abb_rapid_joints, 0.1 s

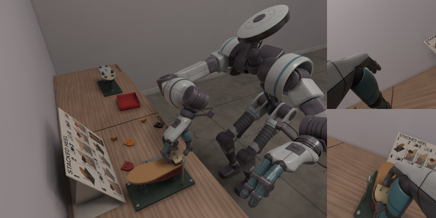R joints 112 7 -68 94 41 -91 82, 785 236 130, 3 25 -97, 100 -5 1, 32, tips 23 22 139, 24 94 141, 9 55 86. L joints 52 61 18 117 44 -63 24, 743 562 280, 61 9 -78, -78 -11 -62, 119, tips 21 14 152, 30 -130 154, 6 -130 154. Torso joints 288. Base. Camera 1097 730 761, -38 -74 -56, -88 47 -3
T_ROB_R: MoveAbsJ [111.9,7.4,-68.1,93.7,40.6,-91.4,81.8], vmax, fine, tool0;
T_ROB_R: g_MoveTo 31.6;
T_ROB_R: Set_thumb [22.7,22.4,138.6];
T_ROB_R: Set_index [23.8,93.9,140.6];
T_ROB_R: Set_middle [8.7,54.8,86.4];
T_ROB_L: MoveAbsJ [52.1,60.9,17.7,117.0,43.5,-63.3,23.8], vmax, fine, tool0;
T_ROB_L: g_MoveTo 119.0;
T_ROB_L: Set_thumb [21.4,13.5,151.9];
T_ROB_L: Set_index [29.9,-129.6,153.6];
T_ROB_L: Set_middle [5.8,-130.2,154.5];
Set_torso [288.0];
Set_base [0.0,0.0,0.0];

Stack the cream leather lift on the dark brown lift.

T_ROB_R: MoveAbsJ [112.3,7.1,-67.8,93.5,40.8,-91.7,81.6], vmax, fine, tool0;
T_ROB_R: g_MoveTo 34.1;
T_ROB_R: Set_thumb [22.2,20.6,142.0];
T_ROB_R: Set_index [22.9,95.7,144.0];
T_ROB_R: Set_middle [8.7,54.7,86.4];
T_ROB_L: Set_thumb [21.3,13.5,151.9];
T_ROB_L: Set_index [29.9,-129.5,153.6];
T_ROB_L: Set_middle [5.8,-130.1,154.5];
Set_base [0.1,0.1,0.0];
